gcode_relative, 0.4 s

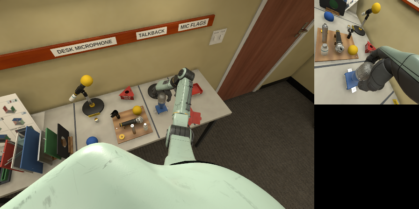R 509 453 145, 0 0 -100, -39 92 0, 65, tips 20 14 149, 30 98 150, 8 98 150, -13 49 79. Base. Head 46 55. Camera 80 53 915, 39 41 -82, 72 -69 0

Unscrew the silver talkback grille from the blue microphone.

G91 G1 X-0.4 Y0.3 Z0.6 A0.2 B0.1 C-31.5 S64.2
